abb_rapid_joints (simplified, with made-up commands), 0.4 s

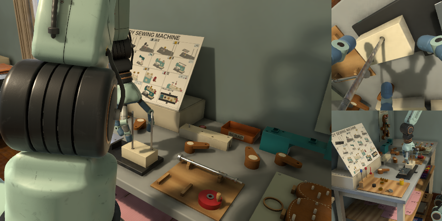R joints -38 24 120 -25 44 28, 306 188 87, -2 -28 -96, 86 48 -16, 86, tips 0 -51 147, 44 25 147, -44 25 147. Torso joints 271. Base. Camera -208 -283 435, 76 53 -37, 58 -81 5
MoveAbsJ [-38.0,24.2,120.0,-25.2,43.7,28.3], v10, fine, tool0;
g_MoveTo 85.7;
Set_thumb [0.0,-51.1,146.8];
Set_index [44.1,25.3,146.8];
Set_middle [-43.9,25.2,146.7];
Set_torso [271.1];
Set_base [0.0,0.0,0.0];

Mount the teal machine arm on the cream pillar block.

MoveAbsJ [-37.3,13.7,116.7,-19.6,56.6,32.6], v300, fine, tool0;
g_MoveTo 86.9;
Set_thumb [0.0,-51.5,146.8];
Set_index [45.0,25.6,146.8];
Set_middle [-44.5,25.4,146.7];
Set_base [-0.1,0.1,0.0];
